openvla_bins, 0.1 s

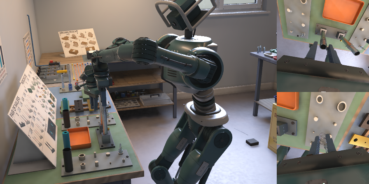R -244 86 1705, 2 95 33, -66 -23 71, 21. L -160 46 1419, 3 94 33, -23 -31 92, 33. Base. Camera 1498, -3 -95 -33

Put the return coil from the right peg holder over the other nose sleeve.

132 117 113 129 136 130 0 135 125 117 128 128 128 77 128 128 128
